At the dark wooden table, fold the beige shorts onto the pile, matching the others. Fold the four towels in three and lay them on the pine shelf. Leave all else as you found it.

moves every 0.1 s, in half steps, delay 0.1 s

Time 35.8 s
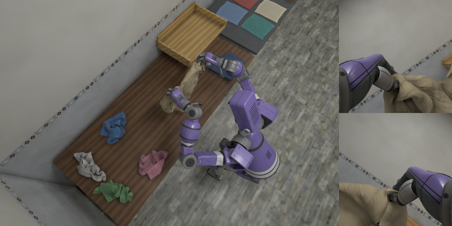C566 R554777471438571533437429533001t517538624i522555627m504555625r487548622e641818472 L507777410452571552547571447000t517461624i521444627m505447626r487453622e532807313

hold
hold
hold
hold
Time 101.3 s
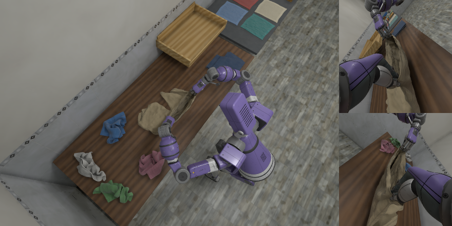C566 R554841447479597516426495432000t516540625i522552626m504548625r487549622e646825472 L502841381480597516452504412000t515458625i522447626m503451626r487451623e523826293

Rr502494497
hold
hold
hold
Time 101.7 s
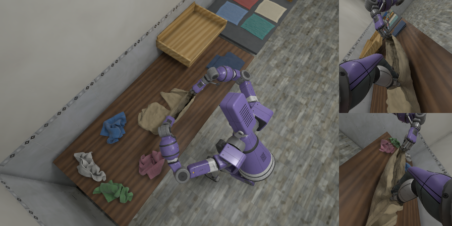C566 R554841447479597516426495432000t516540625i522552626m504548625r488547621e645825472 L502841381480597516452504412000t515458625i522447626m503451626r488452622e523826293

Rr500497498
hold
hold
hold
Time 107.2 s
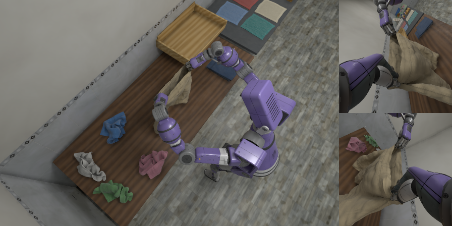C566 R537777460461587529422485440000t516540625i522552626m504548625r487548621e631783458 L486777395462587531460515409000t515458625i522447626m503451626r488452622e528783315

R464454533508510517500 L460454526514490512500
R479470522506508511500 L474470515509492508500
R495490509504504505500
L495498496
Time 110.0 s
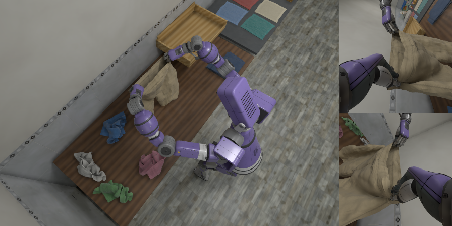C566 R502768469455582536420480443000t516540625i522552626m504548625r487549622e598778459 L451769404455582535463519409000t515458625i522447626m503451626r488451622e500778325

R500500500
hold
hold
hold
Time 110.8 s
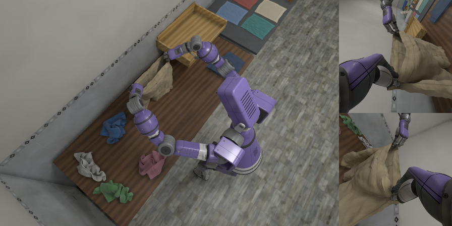C566 R499769472451579537420477444000t516540625i522552626m504548625r487548621e598779459 L449769408453579538464522409000t515458625i522447626m503451626r488452622e500779327

R476510557505508516500 L470508546515492509500
R476508554503508518500 L470506543516492508500
R475506552503508518500 L469506542517490509500
R478508553505508516500 L469508542515490509500
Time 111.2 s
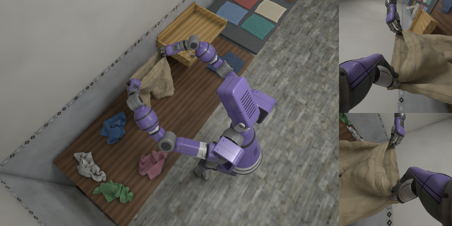C566 R493770483444572541421469447000t516540625i522552626m504548625r487548622e596781458 L443770419446572544467530411000t515458625i522447626m503451626r488451622e501780333

R477508556506508518500 L469508545515490509500
R476510557506508518500 L469506545517490509500
R477508556505510516500 L469508542517490509500
R477508556503510518500 L468508540517490509500
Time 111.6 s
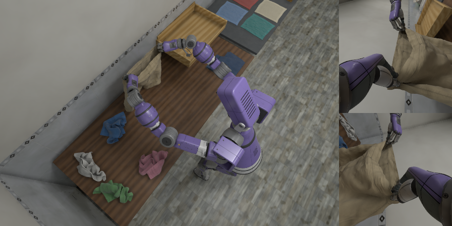C566 R488771493438564546423462449000t516540625i522552626m504549625r487549622e594782456 L438771429441564548470537412000t515458625i522447626m503451626r487451623e503781339

R479506552505508516500 L468506537515492509500r501506497
R490506536503506510500 L479504522509494505500
hold
R503500508
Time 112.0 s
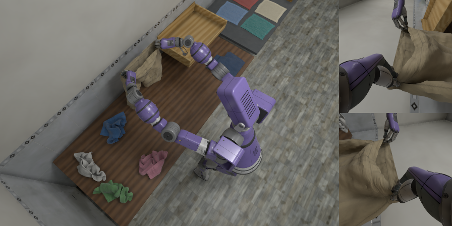C566 R483772501435558549425457451000t516540625i523552626m504549625r487549622e589780453 L434772437436558551471543415000t515458625i522447626m503451626r488450623e506780346

hold
hold
hold
L492500493
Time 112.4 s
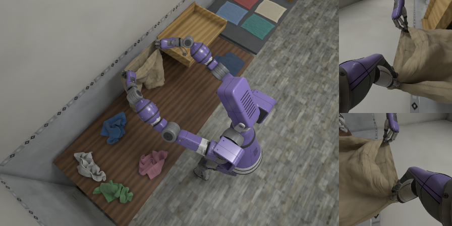C566 R483772501435558549424457451000t516540625i523552626m504549625r487549622e589780453 L434772436436558551471543415000t515458625i522447626m503451626r488450623e506780346

hold
hold
hold
hold
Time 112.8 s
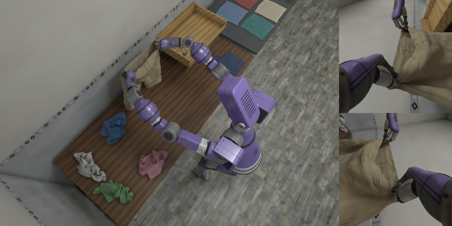C566 R483772500435557549424457451000t516540625i523552626m504549625r487549622e589780453 L434772436436558551471543415000t515458625i522447626m503451626r488450623e506780346

hold
hold
hold
hold
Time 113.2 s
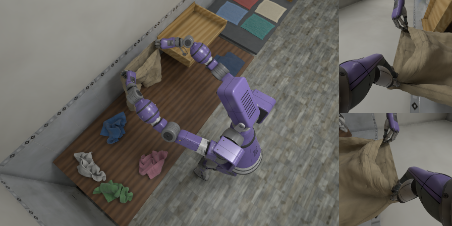C566 R483772500435557549424457451000t516540625i523552626m504549625r487549622e589780453 L434772436436558551471543415000t515458625i522447626m503451626r488450623e506780346

hold
hold
hold
hold
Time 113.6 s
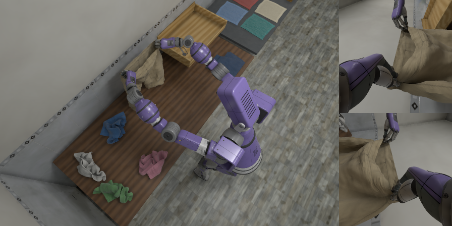C566 R483772500435558549424457451000t516540625i523552626m504549625r487549622e589780453 L434772436436558551471543415000t515458625i522447626m503451626r488450623e506780346

hold
hold
hold
hold
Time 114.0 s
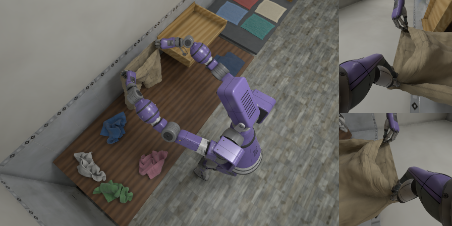C566 R483772500435557549424457451000t516540625i523552626m504549625r487549622e589780453 L434772436436558551471543415000t515458625i522447626m503451626r488450623e506780346

hold
hold
hold
hold
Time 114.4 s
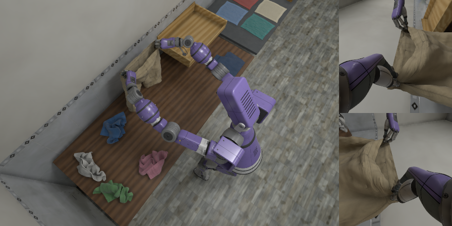C566 R483772500435557549424457451000t516540625i523552626m504549625r487549622e589780453 L434772436436558551471543415000t515458625i522447626m503451626r488450623e506780346

hold
hold
hold
hold
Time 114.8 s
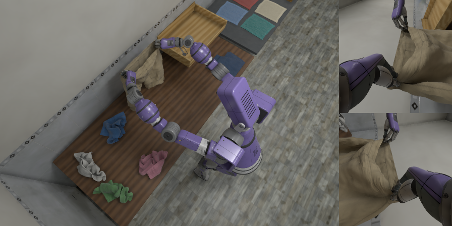C566 R483772500435558549424457451000t516540625i523552626m504549625r487549622e589780453 L434772436436558551471543415000t515458625i522447626m503451626r488450623e506780346

hold
hold
hold
hold
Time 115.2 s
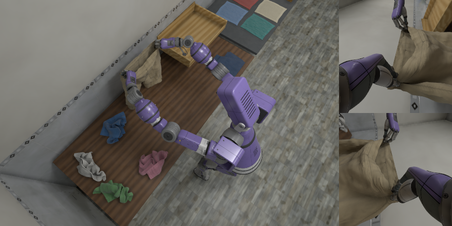C566 R483772500435557549424457451000t516540625i523552626m504549625r487549622e589780453 L434772436436558551471543415000t515458625i522447626m503451626r488450623e506780346

hold
hold
hold
hold
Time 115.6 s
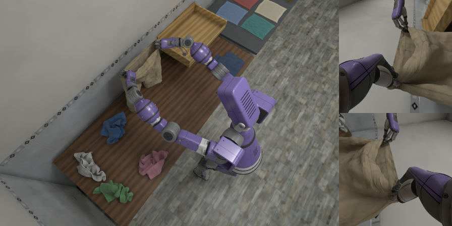C566 R483772500435557549424457451000t516540625i523552626m504549625r487549622e589780453 L434772436436558551471543415000t515458625i522447626m503451626r488450623e506780346

hold
hold
hold
hold
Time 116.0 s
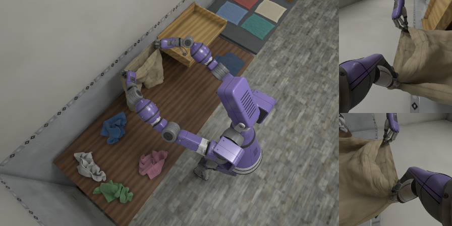C566 R483772500435558549424457451000t516540625i523552626m504549625r487549622e589780453 L434772436436558551471543415000t515458625i522447626m503451626r488450623e506780346

hold
hold
hold
hold
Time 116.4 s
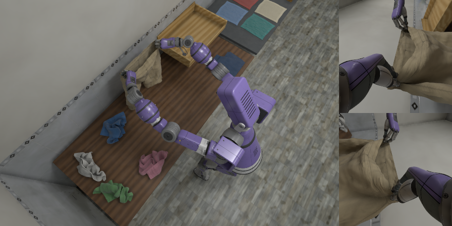C566 R483772500435557549424457451000t516540625i523552626m504549625r487549622e589780453 L434772436436558551471543415000t515458625i522447626m503451626r488450623e506780346

hold
hold
hold
hold
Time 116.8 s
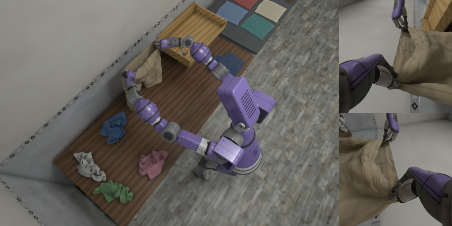C566 R483772500435557549424457451000t516540625i523552626m504549625r487549622e589780453 L434772436436558551471543415000t515458625i522447626m503451626r488450623e506780346

hold
hold
hold
hold
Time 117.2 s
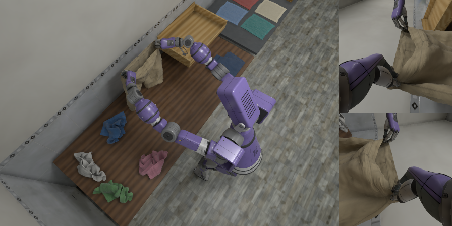C566 R483772500435557549424457451000t516540625i523552626m504549625r487549622e589780453 L434772436436558551471543415000t515458625i522447626m503451626r488450623e506780346

hold
hold
R524514492508496494500 L513514477491504505500
R544528476515488486500 L535528463483512511500
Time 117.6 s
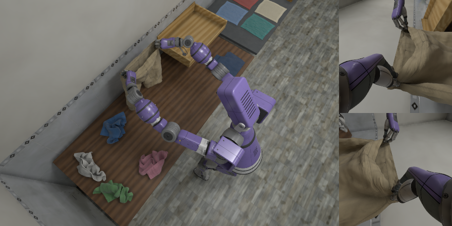C566 R485773499435558550425459448000t516540625i523552626m504549625r487549622e591782454 L435773435436558550468540414000t515458625i522447626m503451626r488450623e505782344

R553538467517484482500r501495498 L544536458479516512500r501506497
R551536465515484481500 L545534457479516512500
R549536465515482481500 L547534459479518512500
R549538462515482481500e547520522 L548538460479518509500e491524449
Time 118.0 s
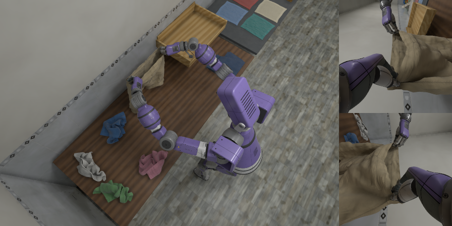C566 R494779492437560549427475437000t516540625i523552626m504549625r488547621e599788458 L444779428437560549456525413000t515458625i522447626m503451626r488452622e503789336

R550546464509488485500 L547544463484512505500
R549554465503492490500 L546552462490508500500
R549558465500494490500 L546558462492506496500
R547558463498494491500 L546558462492504496500
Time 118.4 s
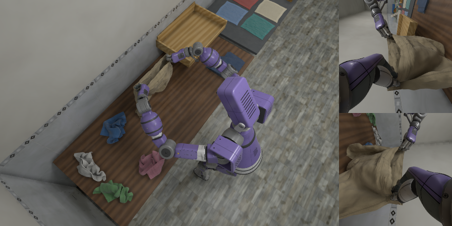C566 R505789485439563548430486430000t516540625i523552626m504549625r488546621e609795462 L454789420439563548449514415000t515457625i522448626m503451626r488454621e502796325

R547560463498494491500r500498499 L548558460490504497500
R547560463498494491500 L548558460490506497500
R547556466498496491500 L545556463492506496500
R549556465500496490500 L546558464492506496500
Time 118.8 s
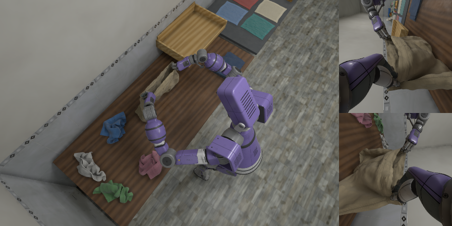C566 R516804476442568545432490427000t515540625i523552626m504549625r488545620e624804464 L466804410442568545446509417000t515457625i522448626m503451626r488454621e504806311

R546554464501494492500 L546556464493504498500
R546558464498494491500 L546556462493504498500
R546558464498496491500 L545554463492506496500
R546556464498496491500 L546554464492506496500
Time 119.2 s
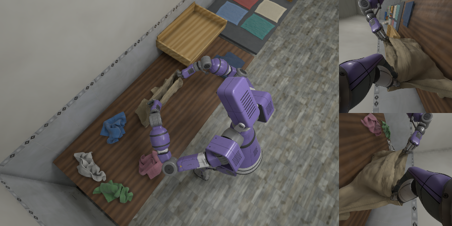C566 R525815469444571543434494425000t515540625i523552626m504548625r488544620e632808463 L474814403444571544443506418000t514457625i522448626m503451626r488455620e507810302

R547554466498494491500 L546554464490504497500
R547554466499494493500 L546556464492504499500
R546558464 L546560464
R546562464 L545562463
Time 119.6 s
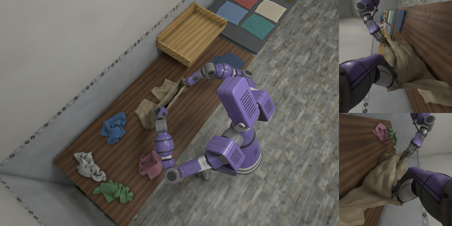C566 R537828460446574541437497423000t515540625i523552626m504548625r488544620e647811461 L486829395447574541441502419000t514457625i522448626m503451626r488455620e512814289

R549566462502500499500e563500487 L546564462
R547564463503500500500e560496486 L547564463501500502500
R547564463501500502500 L547564463
R547564463 L547564463
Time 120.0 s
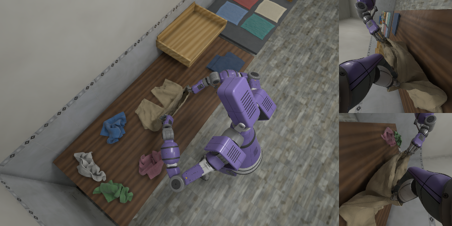C566 R547843452446573542436498423000t515540625i523552626m504548625r488544620e660811458 L496843386446573542441502419000t514457625i522448626m503451626r488455620e520815276

R547566463501500502500 L547564463501502502500
R546564464 L546564462
R547566463 L546566462501500502500
R547566463501500502500 L547566463
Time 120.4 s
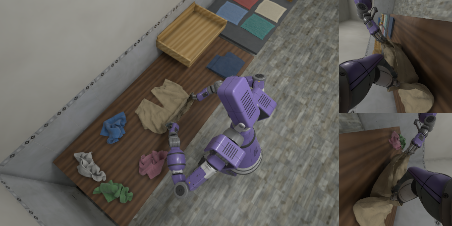C566 R558858444445572543436498423000t515540625i523552626m504548625r488544620e670811454 L507857378445572543440502420000t514457625i522448626m503451626r488455620e527814267

R547562463 L547562463
R549564465 L547564463501500502500
R549566465501500502500 L547566463
R546564464 L545564463
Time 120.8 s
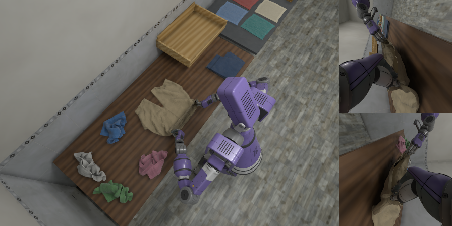C566 R567870437445571543437497423000t515540625i523552626m504548625r488544620e676813449 L516870371445571543440503420000t514457625i522448626m503451626r488455620e533815262

R538550471 L537550469
R528536478 L530536477
R525532480 L525532480
R525532480 L524532482
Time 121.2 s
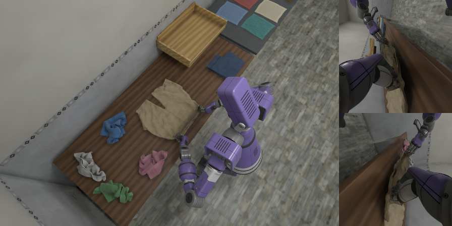C566 R575880431444571543437497423000t515540625i523552626m504548625r488544620e682816442 L524880365445571543440503420000t514457625i522448626m503451626r488455620e541818257

R525532480 L525532480
R524530482 L524528482
R514518489 L514516489
L505506496
